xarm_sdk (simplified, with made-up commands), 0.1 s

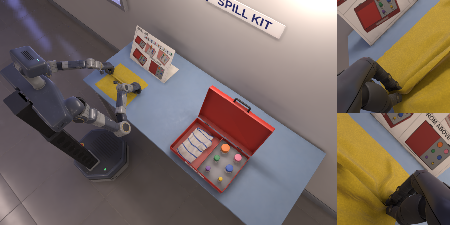R 525 -114 836, 0 0 -100, 99 16 0, 0, tips 14 38 125, 21 49 125, 3 51 126, -13 47 121, -27 49 109. L 519 176 835, 0 0 -100, -99 13 0, 0, tips 15 -38 125, 22 -50 126, 7 -51 125, -12 -47 121, -28 -49 109. Base. Camera 13 -1032 2393, 31 33 -89, 67 -74 -4
right.set_servo_cartesian([525.1, -114.1, 835.5, 179.8, 0.1, 99.0])
right.set_gripper_position(0)
right.move_thumb(14.0, 38.1, 124.7)
right.move_index(21.3, 49.1, 125.2)
right.move_middle(3.4, 51.2, 125.6)
right.move_ring(-12.8, 47.0, 121.2)
right.move_little(-27.3, 49.0, 109.0)
left.set_servo_cartesian([518.7, 175.6, 835.4, -179.8, 0.1, -97.6])
left.set_gripper_position(0)
left.move_thumb(15.1, -37.8, 124.7)
left.move_index(21.8, -49.9, 125.5)
left.move_middle(7.2, -50.7, 125.3)
left.move_ring(-12.3, -47.2, 121.2)
left.move_little(-28.0, -48.9, 109.2)
base.move(0.0, 0.0, 0.0)

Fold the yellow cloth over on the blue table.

right.set_servo_cartesian([525.2, -115.0, 831.9, 180.1, 0.3, 98.9])
right.move_thumb(19.8, 75.3, 105.0)
right.move_index(18.9, 28.5, 115.4)
right.move_middle(5.2, 39.2, 119.6)
right.move_ring(-12.7, 46.9, 121.1)
right.move_little(-27.2, 49.0, 109.0)
left.set_servo_cartesian([518.5, 175.8, 832.2, -179.9, 0.2, -97.5])
left.move_thumb(19.6, -76.0, 104.3)
left.move_index(18.2, -27.5, 114.4)
left.move_middle(5.3, -40.1, 119.7)
left.move_ring(-12.3, -47.5, 121.6)
left.move_little(-27.9, -49.6, 109.2)
base.move(0.0, -0.2, 0.0)
